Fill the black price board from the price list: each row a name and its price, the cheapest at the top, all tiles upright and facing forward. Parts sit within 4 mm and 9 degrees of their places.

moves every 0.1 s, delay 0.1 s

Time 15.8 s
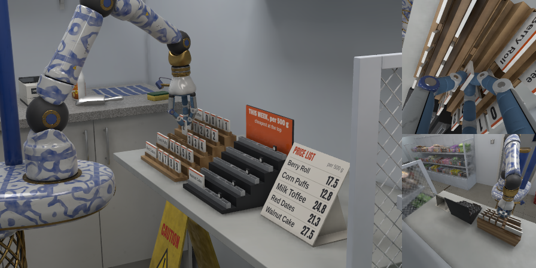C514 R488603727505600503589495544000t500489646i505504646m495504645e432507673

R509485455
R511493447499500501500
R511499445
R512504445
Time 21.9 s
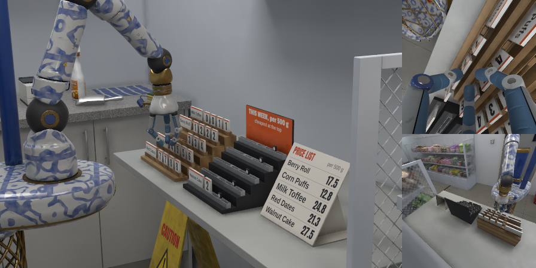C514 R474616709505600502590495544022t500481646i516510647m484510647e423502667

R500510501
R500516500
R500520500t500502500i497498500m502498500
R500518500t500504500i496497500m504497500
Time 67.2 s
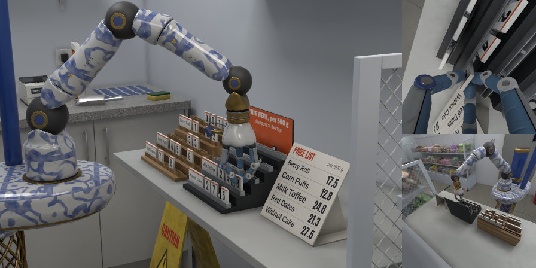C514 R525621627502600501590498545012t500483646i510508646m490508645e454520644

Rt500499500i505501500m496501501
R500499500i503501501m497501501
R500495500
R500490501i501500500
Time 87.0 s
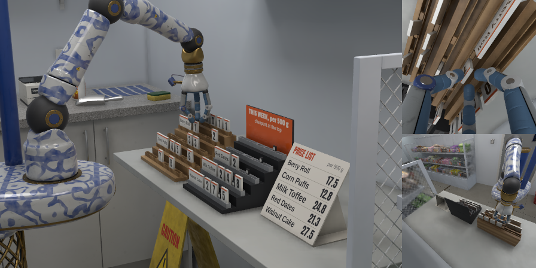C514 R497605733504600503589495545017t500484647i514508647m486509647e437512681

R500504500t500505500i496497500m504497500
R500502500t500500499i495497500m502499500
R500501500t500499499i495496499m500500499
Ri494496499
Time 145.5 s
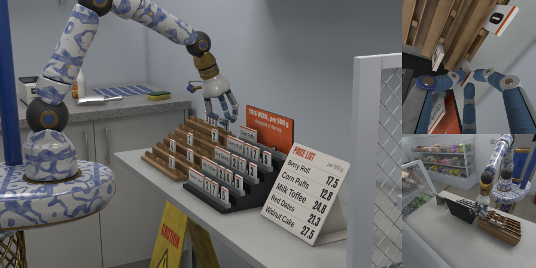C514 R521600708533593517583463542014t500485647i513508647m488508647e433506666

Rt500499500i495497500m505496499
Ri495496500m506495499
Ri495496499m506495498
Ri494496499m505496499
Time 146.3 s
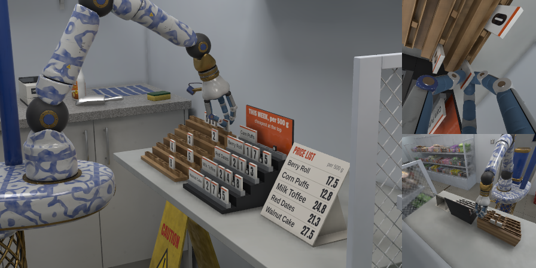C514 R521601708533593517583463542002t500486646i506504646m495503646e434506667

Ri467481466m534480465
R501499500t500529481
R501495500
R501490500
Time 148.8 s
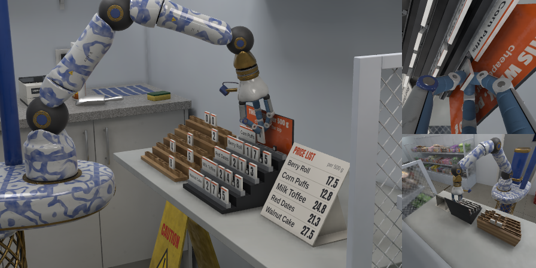C514 R542596662524596512587474542000t500487645i505503645m496503646e449515653

R500502500499501501500
R501505500
R501507500t500522486i474485477m527484476
R500508500t500508496i490494494m510494494
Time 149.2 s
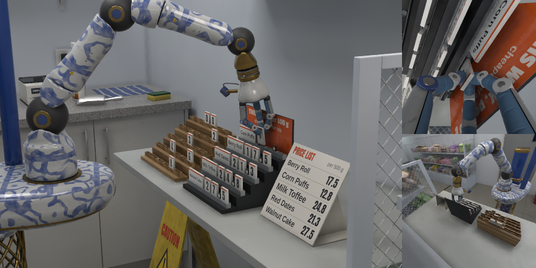C514 R543597662523597511587475542000t500487645i505503645m496503646e450515653

R500508500t500499500i501500500m499500500
R500507500t500499500i501501500m499501500
R500505500t500499499i501501499m499501499
Rt500499499i501501499m499501499
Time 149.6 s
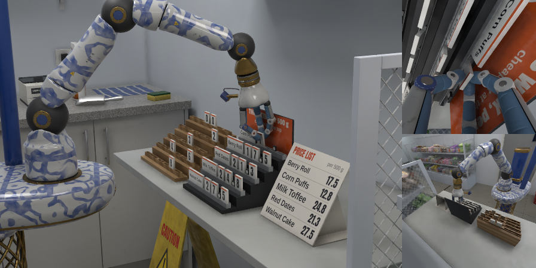C514 R543601662523597511587475542006t500484646i508504646m494504646e451516653

Rt500499499
R500500500501500497500i501500500m499500500
R500500499503500494500
R499499499505500490500
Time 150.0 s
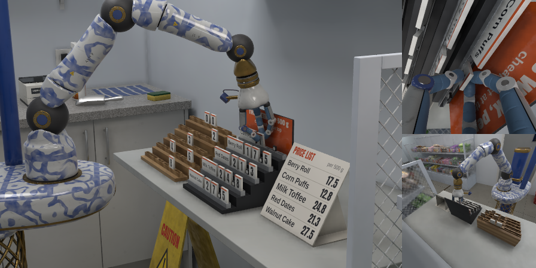C514 R543601662525596512587472541008t500483645i509505645m493505646e450515653

R499499499506500488500t500497500i504503500m495502500
R499499499504500490500t500496501i507504501m492504501
R499499499502500494500m492504501
R499500500501500498500t500499501
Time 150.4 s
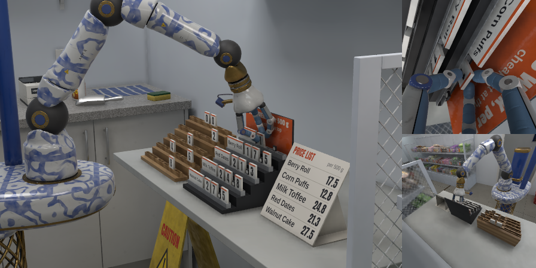C514 R543601662539590518582457539017t500480646i513508646m488507646e444512650

R500499500t500502500
R499496500t500502500i501501500
R498491500
R496486499
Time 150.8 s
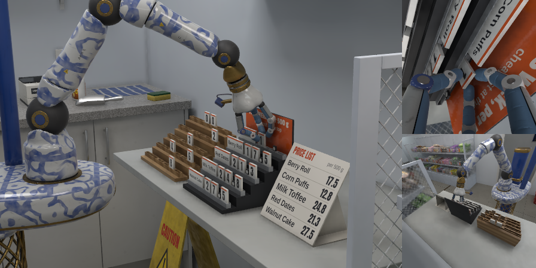C514 R543600662539590519581456539021t500481646i516509646m484509647e443511649

R495483499
R493482504
R489484512
R483488525500500501500
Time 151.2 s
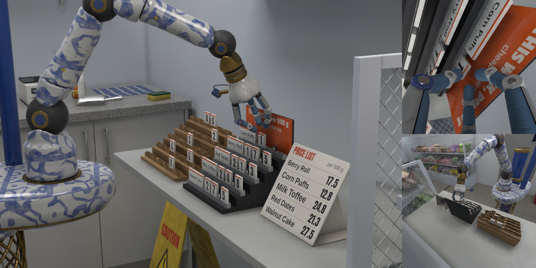C514 R540593663540590519581456539022t500481646i516509646m484509647e440509650

R476492534499499502500
R472494541499499502500
R470496543499499502500
R470499544499499503500
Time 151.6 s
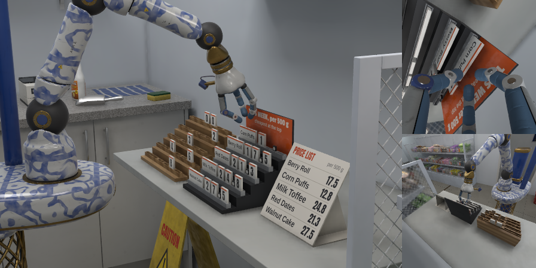C514 R530590677538591518582458540022t500481646i516509646m484509647e432505655

R470501544
R471503543499500502500
R472505539499500502500
R478510531500499502500
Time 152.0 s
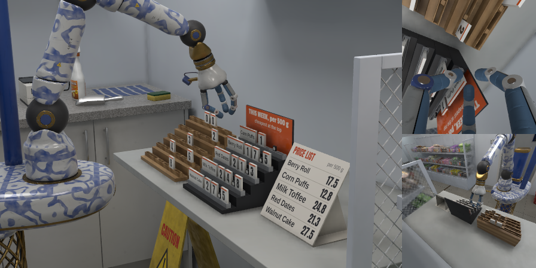C514 R517590695535592516583461541022t500481646i516509646m484509647e424502660

R485514521500499502500
R493514511
R497511505
R499506501
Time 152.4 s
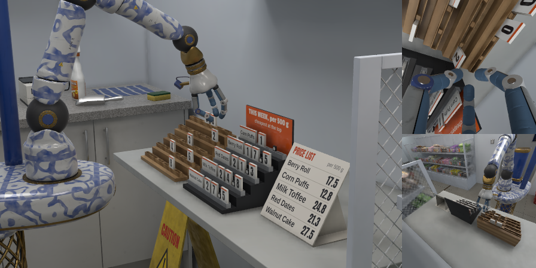C514 R512596703533593516583463542022t500481646i516509646m484509647e424502662

hold
hold
hold
R500504500500501500500
R500510500
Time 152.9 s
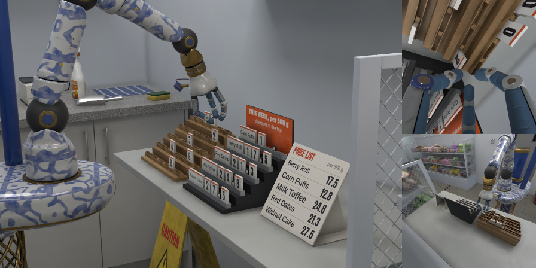C514 R511597703533593516583463542022t500481646i516509646m484509647e424502663

R500517501
R500520500t500502500i498499500m503499500
R500518500t500504500i496498500m505498500
R500513500m505497500
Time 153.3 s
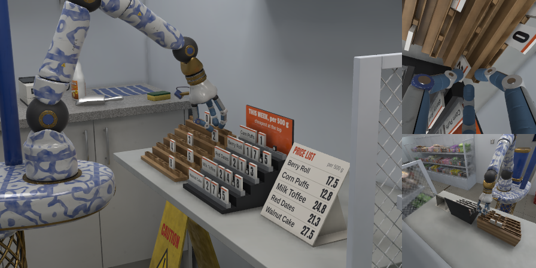C514 R511604703533593516583463541019t500482646i515509646m485509647e427503664

R500508500t500504500i496498500m505497500
R500504500t500504500i496497500m505497499
R500502500t500499500i496497500m505497499
Ri496497500m505496499
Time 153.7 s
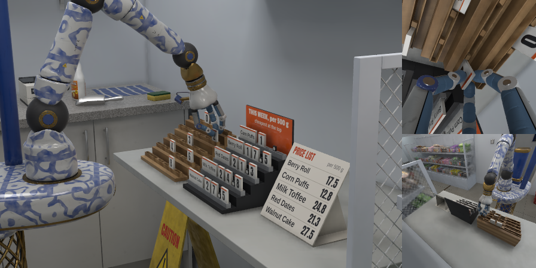C514 R511607703533593516583463541010t500486646i511507647m490507647e429504664

Ri495497499
Ri495497500m504496500
Ri495497500
Rt500511495i486492490m514491490
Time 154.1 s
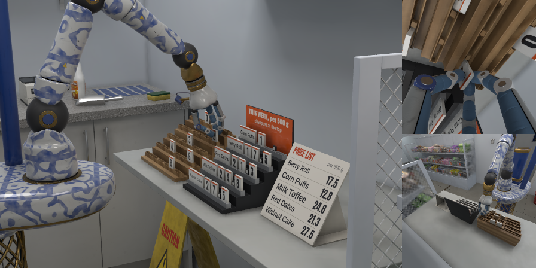C514 R511607703533593516583463541006t500484646i507505648m493504648e429504664

Rt500522487i474485476m527484476
Rt500530480i466481464m535480463
Ri467482466m534481465
R501499500t500528482
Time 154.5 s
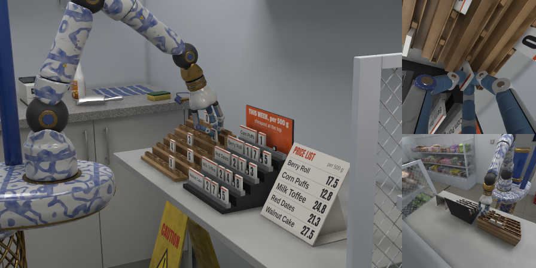C514 R511607703533593516583463541000t500486645i505503645m495502646e429504664

R501495500
R500490500i468481467
R500484499
R502479496
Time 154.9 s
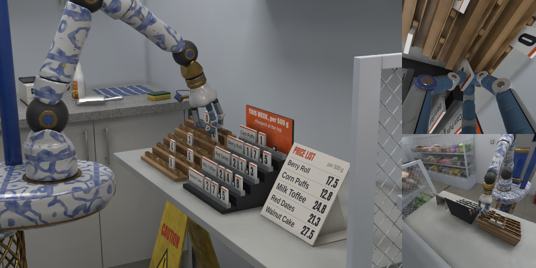C514 R511605703533593516583463541000t500487645i505503645m495502646e428504664

R507478485500500501500m533481466
R514477474500500502500
R521478464499500502500
R526479459499500502500
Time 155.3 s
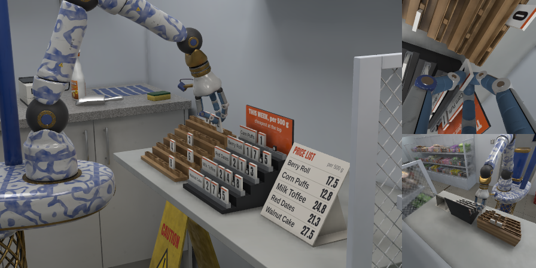C514 R515595696532593516584464541000t500487645i505502645m495502646e426502661

R528481457499500503500
R529482456498500502500
R530485456498500502500
R531486456498500502500
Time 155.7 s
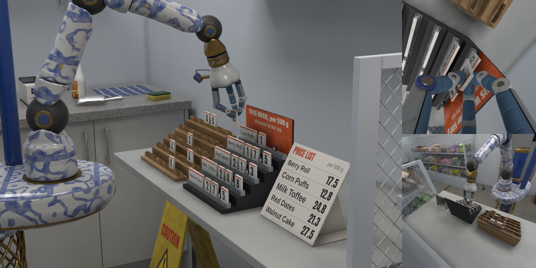C514 R527587678528595514585468542000t500487645i505502645m495502646e431504657

R533490456499501502500
R532494458499501502500
R529503464499500502500
R524512471498500501500
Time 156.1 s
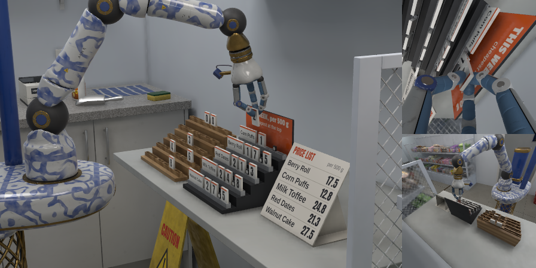C514 R540584660525596513586472542000t500487645i505502645m495502646e443510652

R517521482
R509526491
R503522497500500500500
R501515500
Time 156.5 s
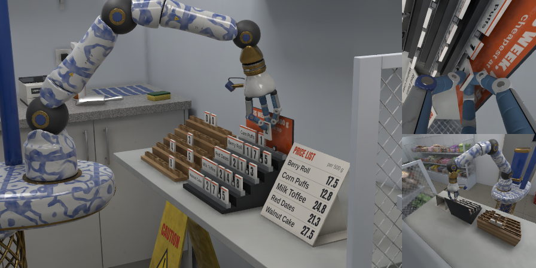C514 R546593653524596512587473542000t500487645i505502645m495502646e451517649

R500507501
hold
hold
hold
hold
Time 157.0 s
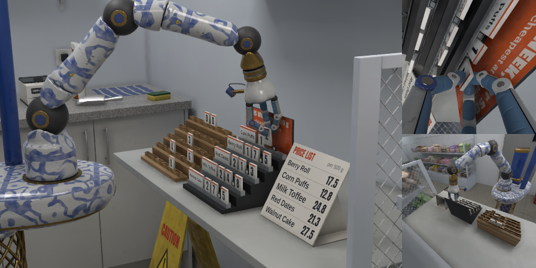C514 R547595653524596512587474542000t500487645i505502645m495502646e452517649

R500502500
R501505500
R501507500
R501507500i468482468m533482467
R500507500t500521488i476487478m525486477
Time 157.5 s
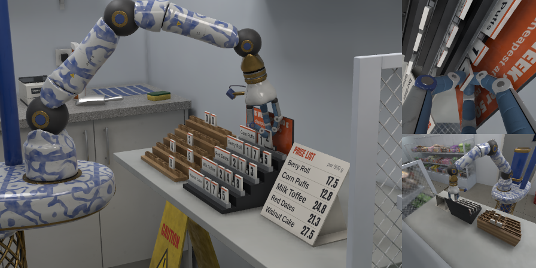C514 R547597653524596512587474542000t500487645i505502645m495502646e453518649

R500508500t500508497i493497494m507496493
R500507500t500499501i507504501m493505500
R500505500t500498501i508505501m491505501
Ri507503502
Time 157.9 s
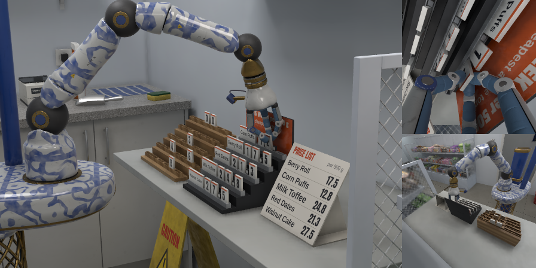C514 R547600653524596512587474542004t500486646i506505645m494504645e454519649

R500501500501500499500t500499501i505502501
R500500500502500497500m497502501
R500500500502500494500
R500499499504500491500i502502501
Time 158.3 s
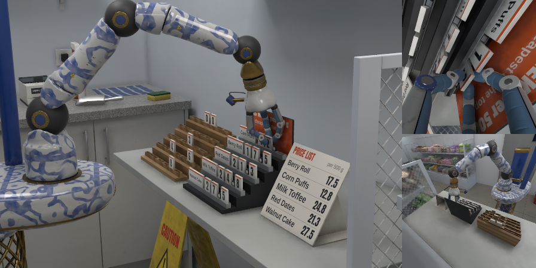C514 R547601653525596513586471542015t500484647i513507646m487507646e453518648

R500499500505500490500t500498500i504503501m496503501
R500499499504500492500t500497500m496504501
R499500500503500495500m497503500
R500500500
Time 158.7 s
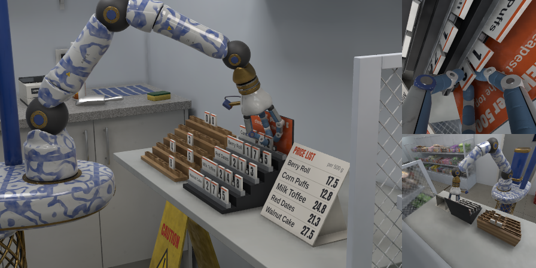C514 R547601653537591518582459540020t500482647i516509647m484508647e448515645

R500499500
R499495500i500501500
R498490499m500502501
R496485499i499500500
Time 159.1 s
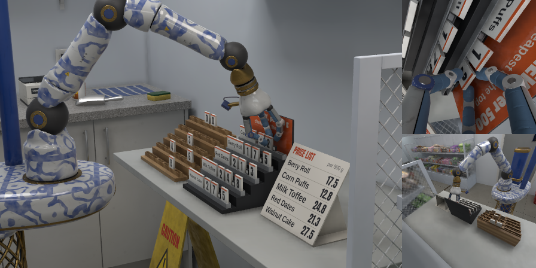C514 R547600653539590519581457539023t500481647i517510647m482510646e447514645

R494482499m501500500
R488485505m501499500
R481492512
R470499522
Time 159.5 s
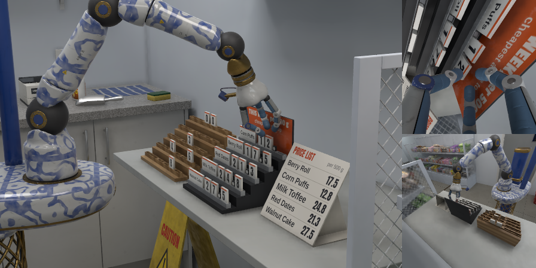C514 R544594653539590519581457539023t500481647i517510647m483511647e443511646

R461504528499500501500m500499500
R455507531499500502500
R454510532
R453511533500500502500
